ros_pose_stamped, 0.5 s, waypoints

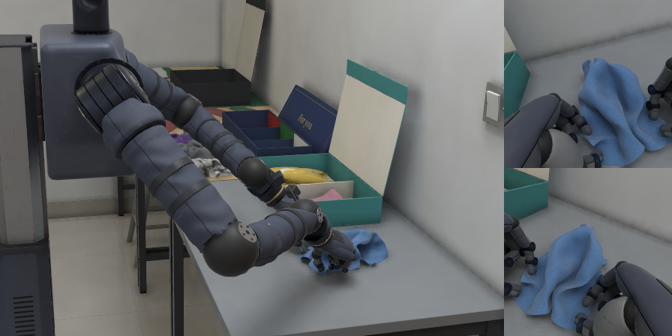R 542 -79 812, -3 40 -91, 99 13 2, 1, tips 17 35 122, 17 61 123, 7 43 71, -9 40 63, -21 39 57. L 536 28 814, 8 -41 -91, -99 -15 -2, 11, tips 17 -29 123, 15 -68 125, 7 -43 71, -10 -41 63, -22 -40 58. Base. Camera -37 -1567 1556, 25 92 -31, 97 -25 2
right_pose: {position: {x: 0.5420, y: -0.0788, z: 0.8121}, orientation: {x: -0.645, y: -0.736, z: -0.143, w: 0.149}}
right_gripper: {position: 0.0013}
right_thumb: {thumb_x: 0.0175, thumb_y: 0.0355, thumb_z: 0.1216}
right_index: {index_x: 0.0166, index_y: 0.0605, index_z: 0.1233}
right_middle: {middle_x: 0.0065, middle_y: 0.0430, middle_z: 0.0714}
right_ring: {ring_x: -0.0094, ring_y: 0.0399, ring_z: 0.0635}
right_little: {little_x: -0.0209, little_y: 0.0392, little_z: 0.0569}
left_pose: {position: {x: 0.5360, y: 0.0280, z: 0.8136}, orientation: {x: 0.738, y: -0.639, z: 0.169, w: 0.132}}
left_gripper: {position: 0.0113}
left_thumb: {thumb_x: 0.0171, thumb_y: -0.0293, thumb_z: 0.1231}
left_index: {index_x: 0.0153, index_y: -0.0678, index_z: 0.1247}
left_middle: {middle_x: 0.0065, middle_y: -0.0434, middle_z: 0.0706}
left_ring: {ring_x: -0.0096, ring_y: -0.0408, ring_z: 0.0635}
left_little: {little_x: -0.0217, little_y: -0.0400, little_z: 0.0577}
base: {forward: 0.0000, left: 0.0000, turn_left: 0.000}

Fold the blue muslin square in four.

right_pose: {position: {x: 0.5428, y: -0.0795, z: 0.8115}, orientation: {x: -0.645, y: -0.736, z: -0.142, w: 0.148}}
right_gripper: {position: 0.0261}
right_thumb: {thumb_x: 0.0127, thumb_y: 0.0155, thumb_z: 0.1251}
right_index: {index_x: 0.0152, index_y: 0.0695, index_z: 0.1256}
right_middle: {middle_x: 0.0065, middle_y: 0.0440, middle_z: 0.0740}
right_ring: {ring_x: -0.0104, ring_y: 0.0399, ring_z: 0.0660}
right_little: {little_x: -0.0212, little_y: 0.0394, little_z: 0.0594}
left_pose: {position: {x: 0.5363, y: 0.0278, z: 0.8122}, orientation: {x: 0.738, y: -0.640, z: 0.168, w: 0.131}}
left_gripper: {position: 0.0258}
left_thumb: {thumb_x: 0.0127, thumb_y: -0.0164, thumb_z: 0.1249}
left_index: {index_x: 0.0146, index_y: -0.0706, index_z: 0.1255}
left_middle: {middle_x: 0.0066, middle_y: -0.0434, middle_z: 0.0732}
left_ring: {ring_x: -0.0096, ring_y: -0.0397, ring_z: 0.0658}
left_little: {little_x: -0.0208, little_y: -0.0387, little_z: 0.0597}
